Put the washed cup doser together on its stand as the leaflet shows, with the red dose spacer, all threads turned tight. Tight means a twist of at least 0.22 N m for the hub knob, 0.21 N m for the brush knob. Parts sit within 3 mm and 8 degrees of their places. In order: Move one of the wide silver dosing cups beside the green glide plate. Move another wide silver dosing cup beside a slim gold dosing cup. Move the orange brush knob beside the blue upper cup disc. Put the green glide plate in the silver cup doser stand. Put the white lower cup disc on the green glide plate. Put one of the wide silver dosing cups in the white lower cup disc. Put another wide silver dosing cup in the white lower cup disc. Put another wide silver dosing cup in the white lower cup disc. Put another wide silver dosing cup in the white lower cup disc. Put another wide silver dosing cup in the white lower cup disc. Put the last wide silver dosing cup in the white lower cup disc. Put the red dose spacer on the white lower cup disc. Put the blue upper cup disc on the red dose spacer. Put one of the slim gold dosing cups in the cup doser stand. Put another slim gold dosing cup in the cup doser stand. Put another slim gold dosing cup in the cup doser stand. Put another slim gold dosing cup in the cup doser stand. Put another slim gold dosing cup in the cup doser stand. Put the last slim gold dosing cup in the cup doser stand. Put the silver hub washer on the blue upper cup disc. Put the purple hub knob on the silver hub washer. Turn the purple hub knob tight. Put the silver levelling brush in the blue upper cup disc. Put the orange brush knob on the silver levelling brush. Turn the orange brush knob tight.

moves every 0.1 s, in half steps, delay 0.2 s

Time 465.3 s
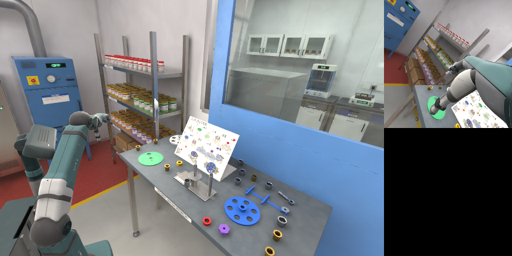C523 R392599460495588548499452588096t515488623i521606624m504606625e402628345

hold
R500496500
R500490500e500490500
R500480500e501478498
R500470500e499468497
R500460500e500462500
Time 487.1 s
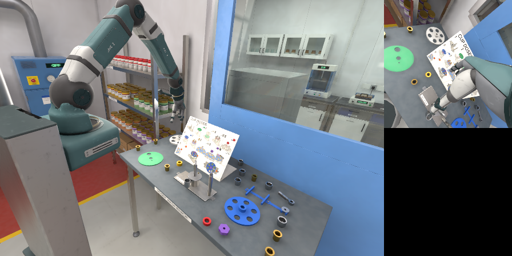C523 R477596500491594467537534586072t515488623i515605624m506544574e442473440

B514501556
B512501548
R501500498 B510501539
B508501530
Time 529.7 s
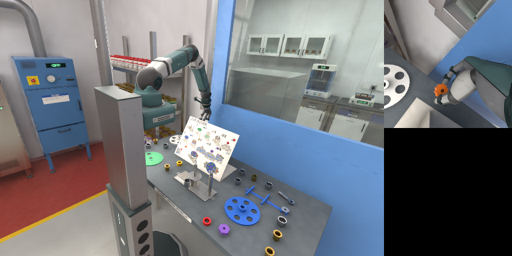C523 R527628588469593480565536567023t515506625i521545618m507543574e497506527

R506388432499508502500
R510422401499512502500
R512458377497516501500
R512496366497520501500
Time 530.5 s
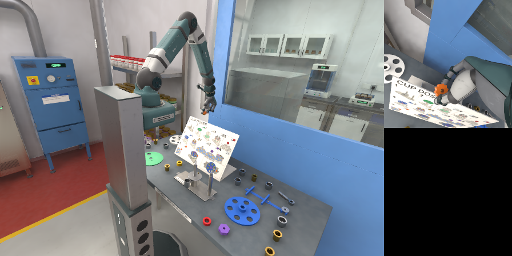C523 R530603550466593487577536552023t515506625i521545618m507543574e493472502

R516542364500530500500
R519542363500532500500
R520542361499534502500
R522542360499538502500
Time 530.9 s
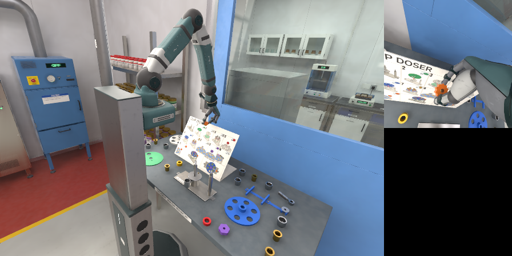C523 R533613518463593495587536533023t515506625i521545618m507543574e502471490

R525542359500540500500
R526542357500542500500
R528542358500542500500
R529542359498542499500
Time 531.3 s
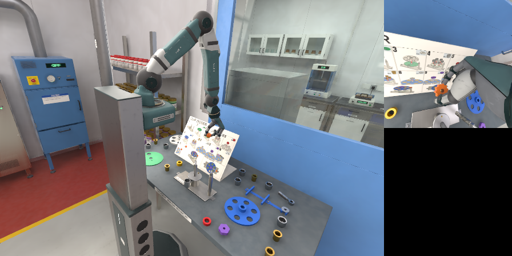C523 R536620494463593504592537510023t515506625i521545618m507543574e510474481

R529544359498542499500
R531544360498542499500
R534544359498542499500
R534542359498540499500
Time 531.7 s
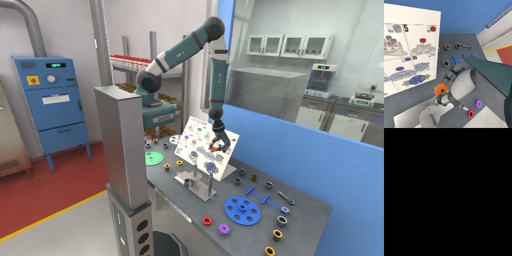C523 R542629467465593515591537481023t515506625i521545618m507543574e521482463

R535542362498536499500
R537544362498534499500
R538544363498532499500
R538542363498530499500
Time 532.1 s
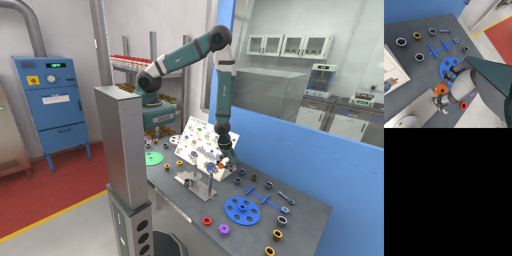C523 R550639437472593525581537454023t515506625i521545618m507543574e526493438

R538542363498526499500
R539544366498524499500
R539544366498522499500
R540544369498520499500
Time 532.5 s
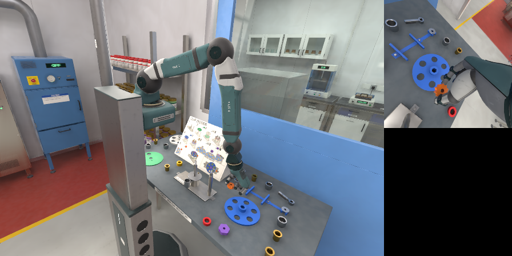C523 R559648410477592530570537439023t515506625i521545618m507543574e525505421

R538546374498518499500
R528564398498514499500
R518580429498510499500
R511576463
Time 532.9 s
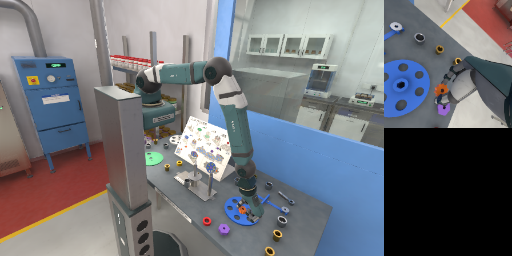C523 R567659385481592533561538430023t515506625i521545618m507543574e523522409

R504560486
R500532496
R498512499
hold
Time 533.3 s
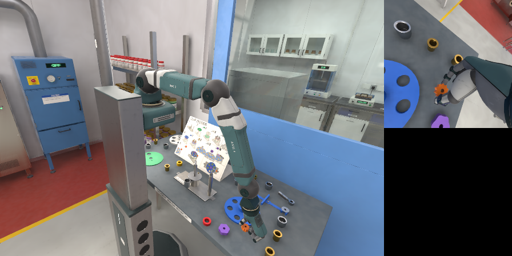C523 R568672380482592533560537429023t515506625i521545618m507543574e523536407

R500500500
hold
hold
R502512501496496498500
R503522504495492496500
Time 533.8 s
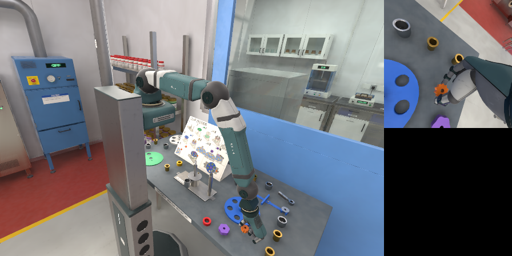C523 R568672380482593533560537429023t515506625i521545618m507543574e523536407

R503526504495492497500
R501524503495494497500
R501518503496496498500
R499514502
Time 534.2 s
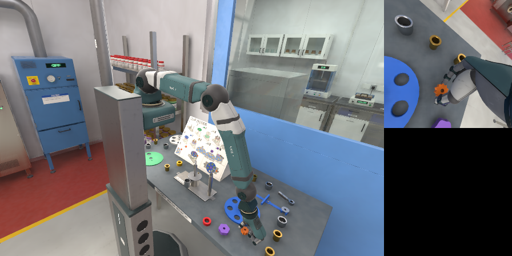C523 R568676380482594529564534431023t515506625i521545618m507543574e523540408

hold
R500502500500500500500
hold
hold
